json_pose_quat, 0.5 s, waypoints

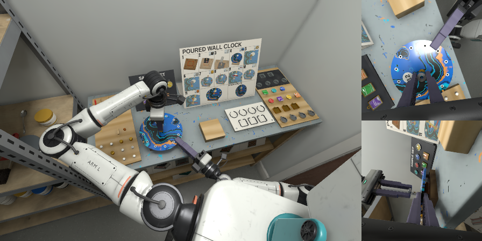R 336 309 42, 39 92 0, 0 0 -100, 6. L 356 402 93, 0 0 -100, -93 -36 0, 23. Base. Camera 23 207 744, 51 16 -85, 36 -93 4
{"right": {"position": [0.336, 0.309, 0.042], "rotation": [0.694, -0.692, 0.140, -0.141], "gripper": 0.006}, "left": {"position": [0.356, 0.402, 0.093], "rotation": [0.000, 0.825, -0.565, 0.001], "gripper": 0.023}, "base": [0.000, 0.000, 0.000]}

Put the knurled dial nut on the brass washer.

{"right": {"gripper": 0.000}, "left": {"position": [0.355, 0.402, 0.063], "rotation": [0.001, 0.820, -0.572, 0.001], "gripper": 0.000}}
